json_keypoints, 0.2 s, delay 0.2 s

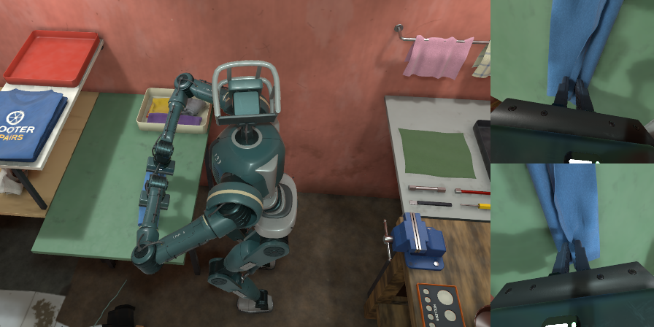R 423 -91 825, 29 2 -96, 95 9 29, 12. L 412 77 825, 29 3 -96, -95 -9 -29, 14. Base. Camera -63 914 2274, 7 -61 -79, -100 -9 -1
{"right": {"points": [388.8, -93.4, 939.7, 408.2, -92.9, 820.3, 438.5, -90.0, 829.4]}, "left": {"points": [376.7, 72.9, 940.0, 395.4, 75.1, 820.3, 428.1, 78.2, 830.4]}, "base": [0.0, 0.0, 0.000]}

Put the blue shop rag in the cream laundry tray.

{"right": {"points": [398.9, -93.0, 944.1, 388.1, -94.8, 821.4, 443.0, -89.3, 829.1]}, "left": {"points": [386.2, 72.8, 945.1, 376.0, 72.5, 822.3, 431.2, 77.7, 830.5]}}
